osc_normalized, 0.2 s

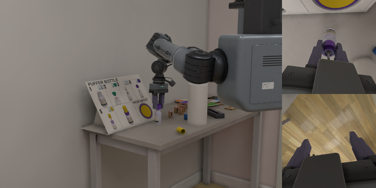R 482 -437 360, 0 0 -100, 0 -100 0, 94. L 638 150 97, -1 3 -100, 32 -95 -3, 32. Base. Camera -1174 918 510, 92 -34 -17, -35 -94 0

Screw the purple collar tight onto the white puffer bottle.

[0.000, 0.000, 0.000, 0.000, 0.000, 0.000, -1.00, 0.001, -0.002, -0.002, -0.043, -0.011, 0.000, 0.41, 0.000, 0.000, 0.000]
